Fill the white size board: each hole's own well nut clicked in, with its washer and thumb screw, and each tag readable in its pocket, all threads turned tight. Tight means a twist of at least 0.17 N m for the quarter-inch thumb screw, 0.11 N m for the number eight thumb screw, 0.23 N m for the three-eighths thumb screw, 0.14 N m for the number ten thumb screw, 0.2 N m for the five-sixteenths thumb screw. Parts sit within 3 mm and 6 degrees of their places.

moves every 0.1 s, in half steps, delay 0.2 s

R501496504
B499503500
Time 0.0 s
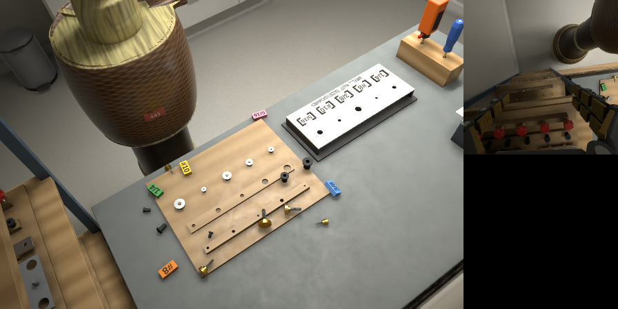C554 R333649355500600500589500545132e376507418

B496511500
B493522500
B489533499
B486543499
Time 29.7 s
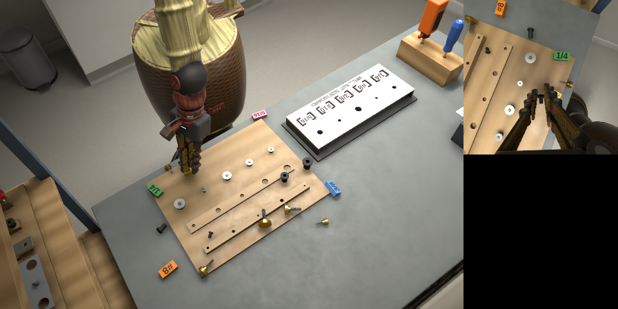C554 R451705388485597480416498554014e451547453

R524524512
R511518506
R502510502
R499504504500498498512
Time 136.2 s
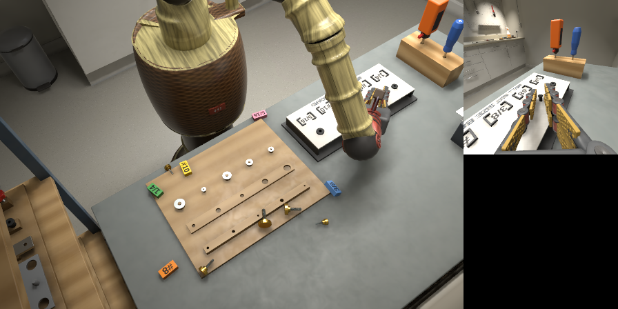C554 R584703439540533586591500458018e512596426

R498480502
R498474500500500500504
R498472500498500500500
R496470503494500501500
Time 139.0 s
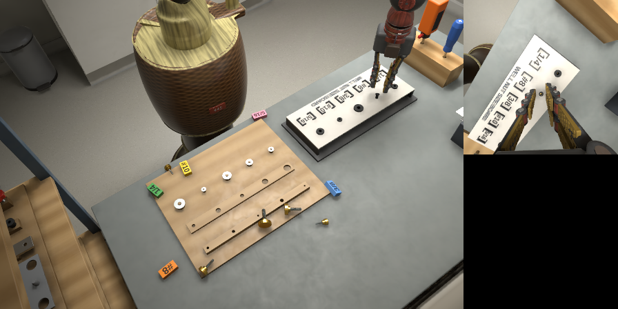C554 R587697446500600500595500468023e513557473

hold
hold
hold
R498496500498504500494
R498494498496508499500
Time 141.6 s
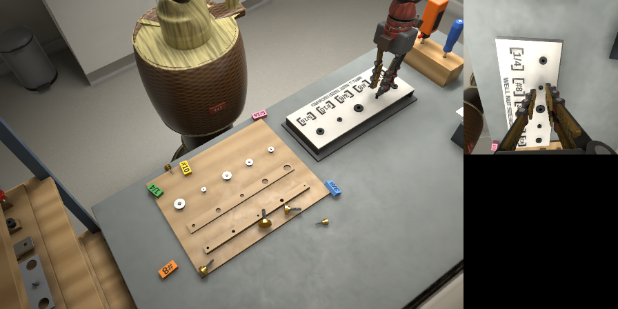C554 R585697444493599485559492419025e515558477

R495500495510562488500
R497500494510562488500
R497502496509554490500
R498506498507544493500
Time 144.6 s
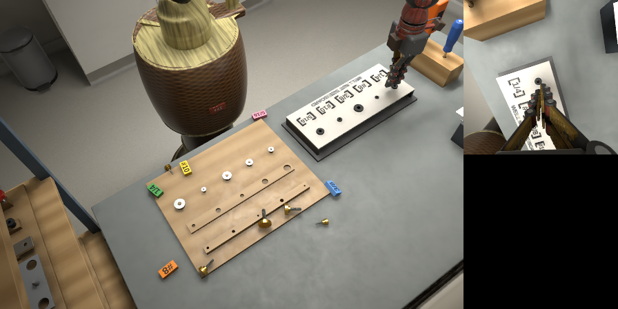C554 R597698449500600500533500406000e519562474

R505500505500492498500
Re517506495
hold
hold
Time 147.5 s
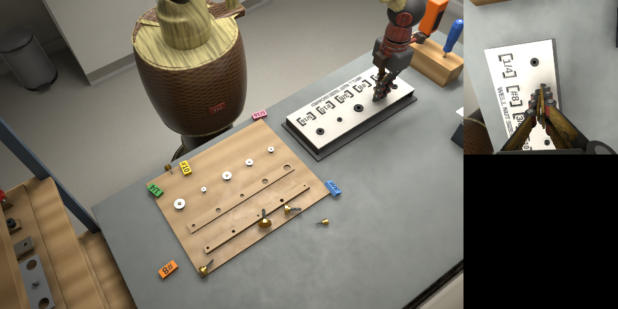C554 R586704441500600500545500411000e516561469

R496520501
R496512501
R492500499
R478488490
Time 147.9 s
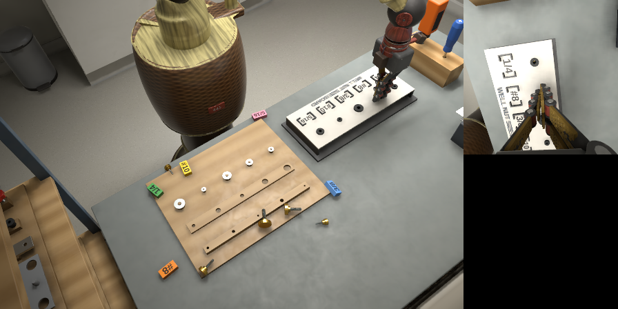C554 R586704441500600500545500411000e517562469

R458478479
R438476468
R428486462
R440502468
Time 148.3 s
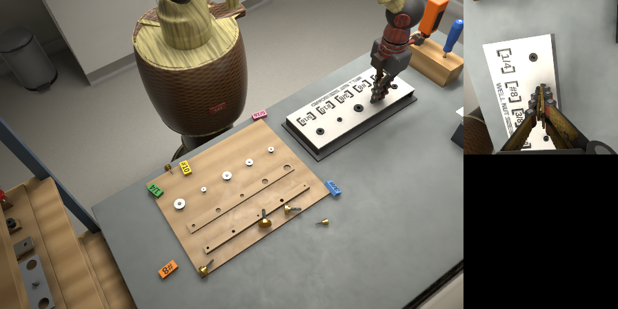C554 R583703439500600500545500411000e513559468

R459512477
R480520489
R493518497
R496518501
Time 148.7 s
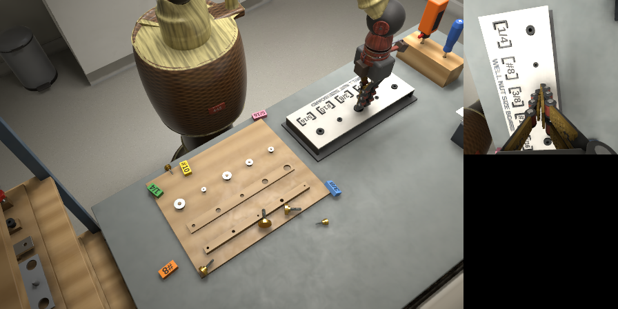C554 R571703432500600500545500411000e508556465

R496522501
hold
R496520501
R496512501
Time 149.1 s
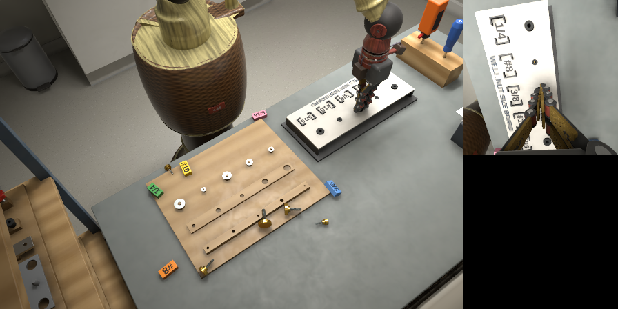C554 R571704431500600500545500411000e508557464

R494500499
R478488490
R458478479
R438480468
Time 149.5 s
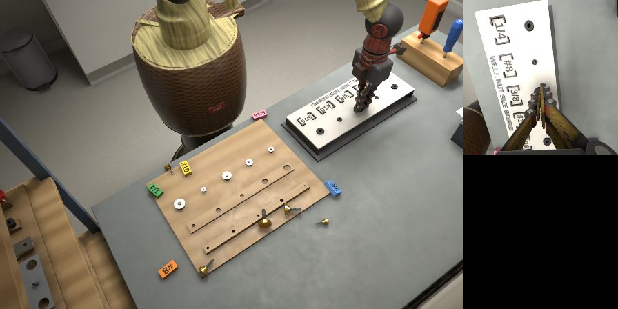C554 R571704431500600500545500411000e508557464

R429490464
R440506468
R461514476
R482520489
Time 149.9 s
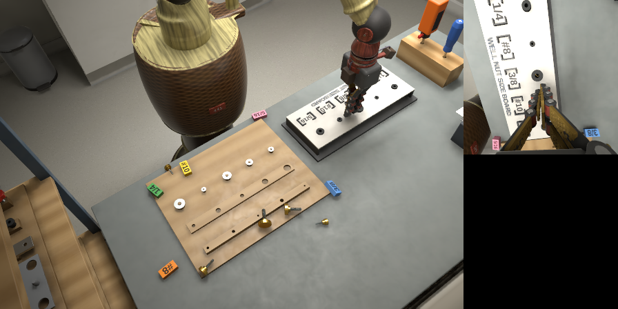C554 R560701425500600500545500411000e501553462

R491520497
R494518501
R494522501
hold
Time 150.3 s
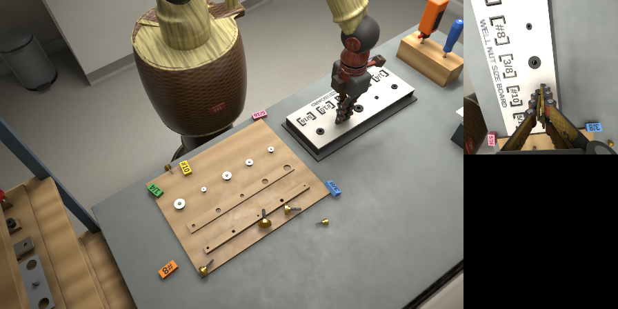C554 R556704422500600500545500411000e500554460

hold
R494512501
R492500499
R476488492
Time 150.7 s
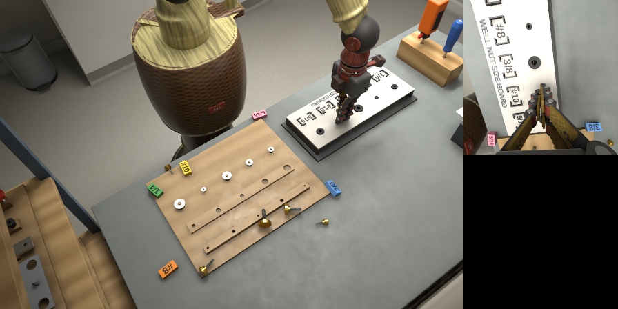C554 R556704422500600500545500411000e501554459

R458478481
R440480468
R430490461
R440508468
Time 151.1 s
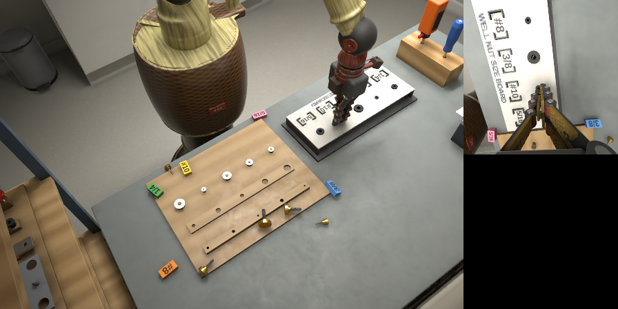C554 R552703419500600500545500411000e497552459

R459514477
R480518489
R491518497
R496518501
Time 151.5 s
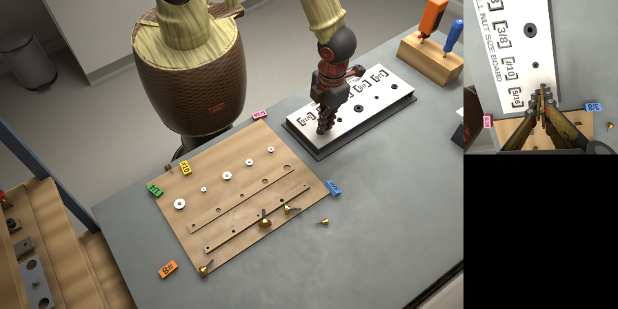C554 R541703413500600500545500411000e492551455

R496522501
R496524501
R496522501
R496518503
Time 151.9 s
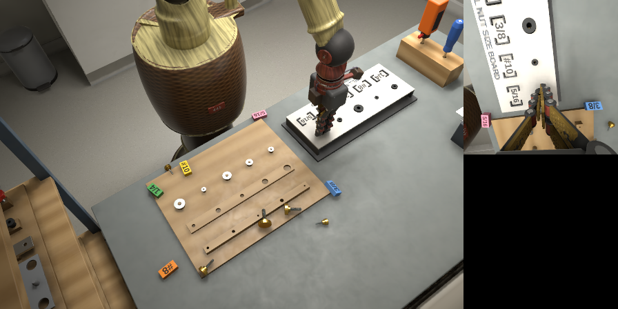C554 R541704412500600500545500411000e492552455

R496512503
R496502503
R496492503
R496484503
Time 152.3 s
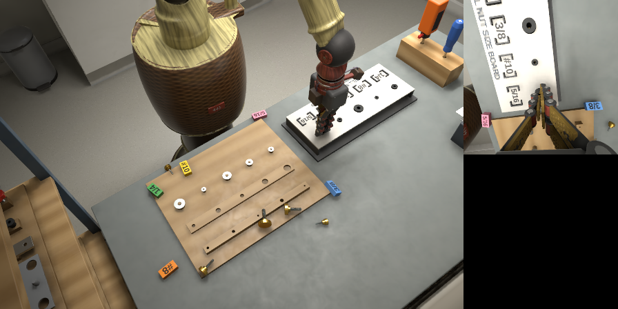C554 R541704412500600500545500411000e493552454

R496480503
R496484503
hold
hold
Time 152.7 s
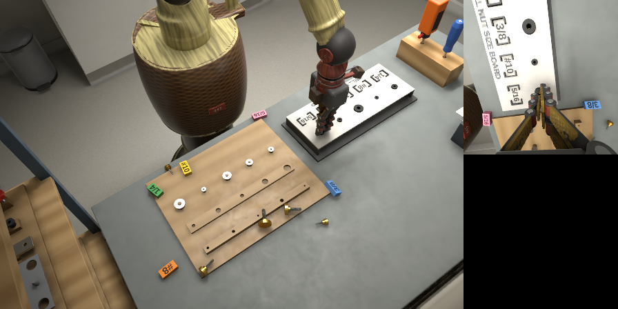C554 R541702412500600500545500411000e491550456

hold
hold
R490494500500502500527
R482490499500504500500
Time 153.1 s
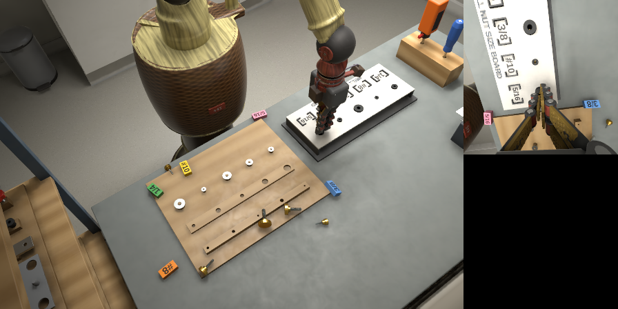C554 R540701412500600500545500411000e491550456

R467488496500506500500
R452488492500510498500
R431490488500514498500
R414494486500516500500
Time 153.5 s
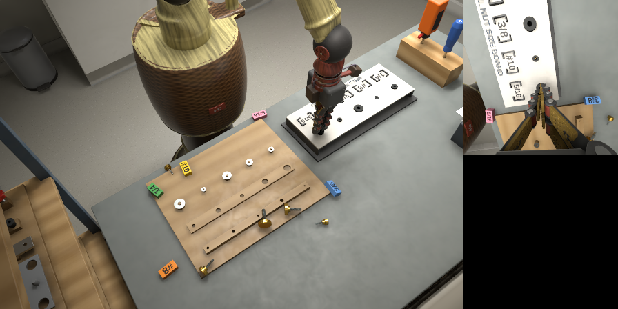C554 R537700412500600500543500410000e489549456

R406498482500518500500
R404504482498520502500
R410512485498520502500
R427516488498516502500
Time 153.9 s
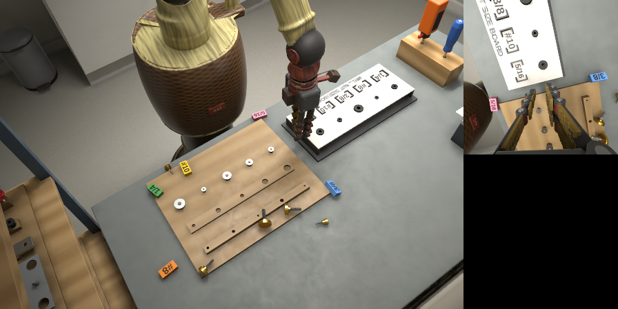C554 R522700408501600500533500406027e480546455

R446516491500510502500
R462514494500506502500
R477512498500504500500
R490508500498502500500
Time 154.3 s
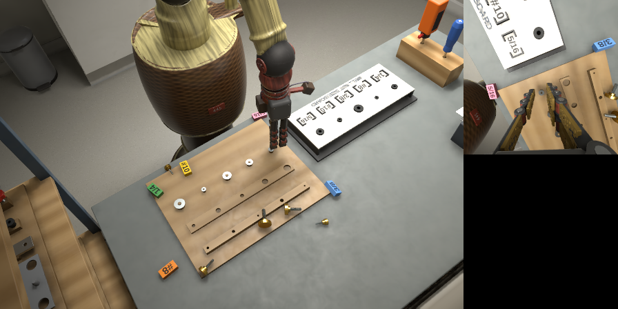C554 R507703405500600500523500403027e474546453

R496502501
hold
hold
hold
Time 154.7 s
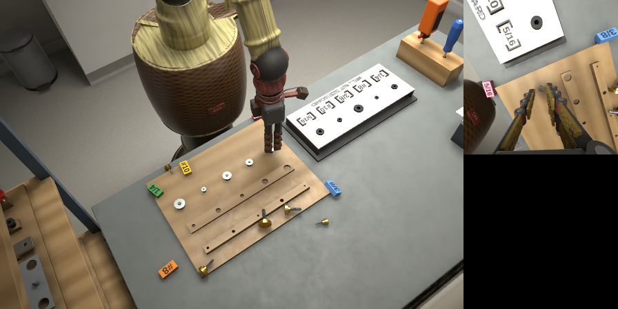C554 R505705405500600499521499402027e474547451

hold
R498502500
R498506500
R498512500
R498516500
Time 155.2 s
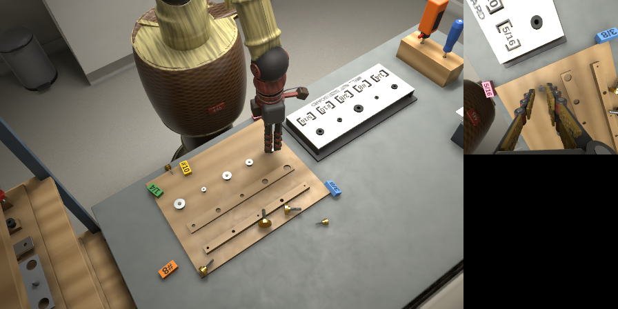C554 R505706405500600499521499402027e474547451

R496518501
R496518501
R498514500
R498508500
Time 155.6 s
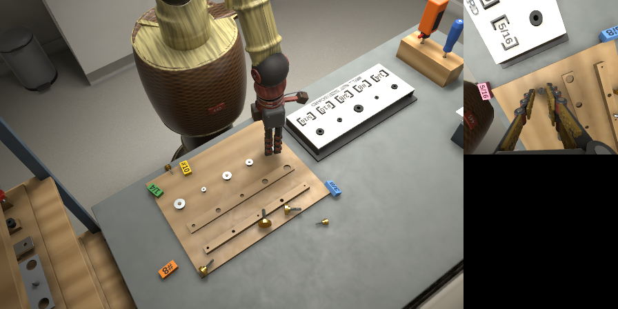C554 R505709404500600499521499402027e476549449

R498502500
hold
hold
R498496500500500500486
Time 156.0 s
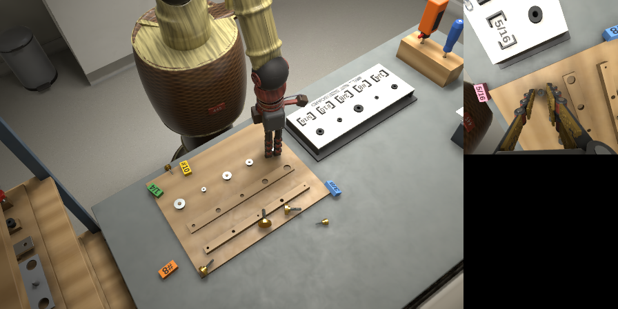C554 R505712404500600499521499402027e476550447

hold
hold
hold
hold
hold
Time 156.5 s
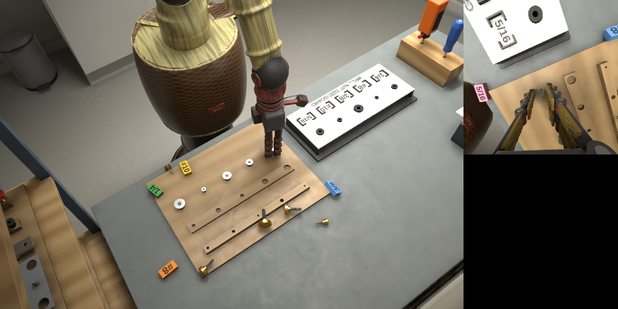C554 R505712404500600499521499402024e477550447

hold
hold
R498492500
R498488500
R498482500
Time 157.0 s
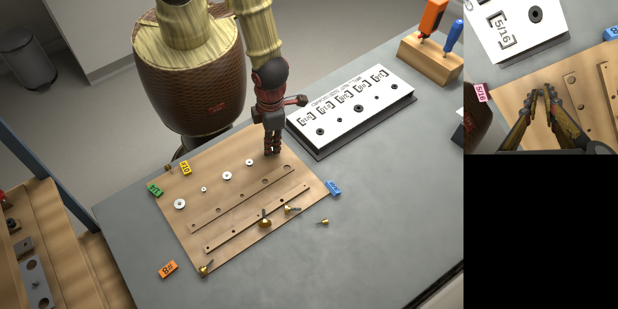C554 R505711404500600499521499402015e477550447

R498478502
R503474504500496500500
R512474508500492500500
R528472511500482500500
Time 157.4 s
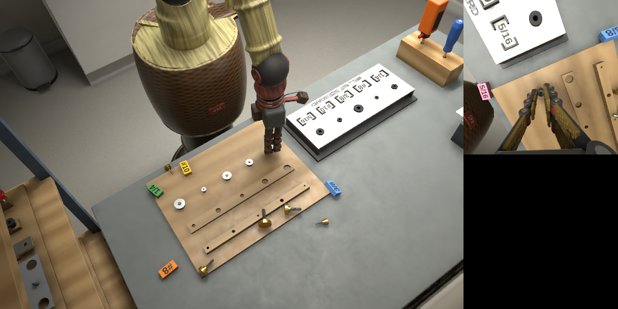C554 R505708404500600499521499402014e475549449

R543472517502474500500
R563472522502462500500
R576474528502454500500
R589474531500446498500
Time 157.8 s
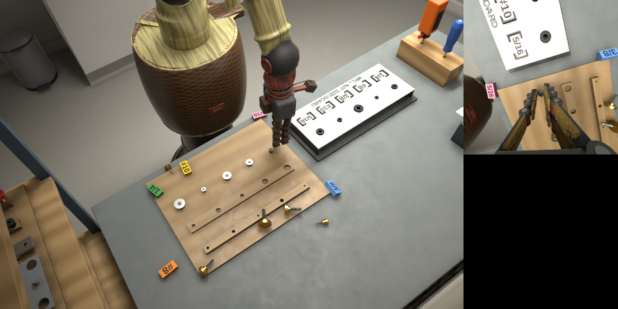C554 R512703407500600500534500406014e476546453

R595474534502442498500
R599474534502438498500
R599478536502438500500
R593484533502444500500
